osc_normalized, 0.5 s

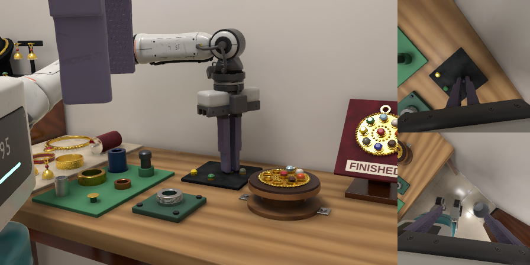R 309 -208 303, 0 0 -100, 0 -100 0, 128. L 463 408 25, 0 0 -100, 89 45 0, 12. Base. Camera 357 -511 331, 4 97 -24, 100 -5 -3

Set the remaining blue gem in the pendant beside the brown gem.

[0.000, 0.000, 0.000, 0.000, 0.000, 0.000, -1.00, 0.119, -0.388, 0.328, 0.006, 0.010, 0.318, 1.00, 0.000, 0.000, 0.000]
